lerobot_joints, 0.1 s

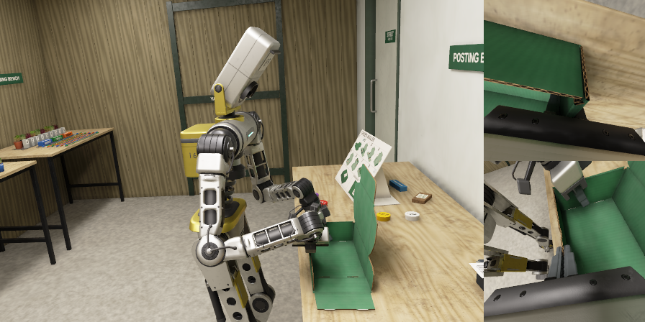R joints -2 27 -7 113 73 -94 108, 312 -137 866, -10 71 -70, 99 12 -1, 3. L joints 7 3 -46 109 -13 -96 51, 368 31 822, 41 5 -91, -13 99 0, 14. Torso joints 467. Base. Camera 420 -1305 1476, -25 93 -25, 97 24 -8
{"right_j1.pos": -2.4, "right_j2.pos": 27.1, "right_j3.pos": -6.8, "right_j4.pos": 112.9, "right_j5.pos": 72.7, "right_j6.pos": -94.4, "right_j7.pos": 107.8, "right_grip.pos": 2, "left_j1.pos": 6.7, "left_j2.pos": 3.4, "left_j3.pos": -46.3, "left_j4.pos": 109.1, "left_j5.pos": -12.7, "left_j6.pos": -96.4, "left_j7.pos": 51.1, "left_grip.pos": 13, "t1.pos": 467.3, "forward.pos": 0.0, "left.pos": 0.0, "turn_left.pos": 0.0}

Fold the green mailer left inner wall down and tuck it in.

{"right_j1.pos": -2.1, "right_j2.pos": 27.2, "right_j3.pos": -6.9, "right_j4.pos": 112.7, "right_j5.pos": 72.7, "right_j6.pos": -94.6, "right_j7.pos": 108.1, "right_grip.pos": 0, "left_j1.pos": 7.6, "left_j2.pos": 2.4, "left_j3.pos": -44.7, "left_j4.pos": 108.6, "left_j5.pos": -10.2, "left_j6.pos": -98.6, "left_j7.pos": 49.7, "left_grip.pos": 37, "t1.pos": 466.7, "forward.pos": 0.0, "left.pos": 0.0, "turn_left.pos": 0.0}
